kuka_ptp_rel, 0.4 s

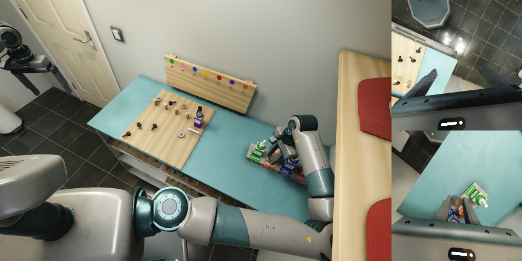R joints 94 110 -81 109 -86 102 -92, 281 -691 171, 0 2 -100, 100 0 0, 35. L joints 117 41 -102 86 -70 98 -136, 640 288 308, 0 0 -100, 0 100 0, 128. Torso joints 706. Base. Camera -26 -279 894, 56 -9 -82, -11 -99 4

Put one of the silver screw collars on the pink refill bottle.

R: PTP_REL {A1 -5.62, A2 -3.11, A3 5.80, A4 -22.69, A5 -3.34, A6 0.30, A7 -38.69}
R: GRIP(29.2)
L: PTP_REL {A1 0.17, A2 -0.05, A3 0.00, A4 -0.18, A5 0.12, A6 0.15, A7 -0.11}
SET_torso({t1 -2.1})
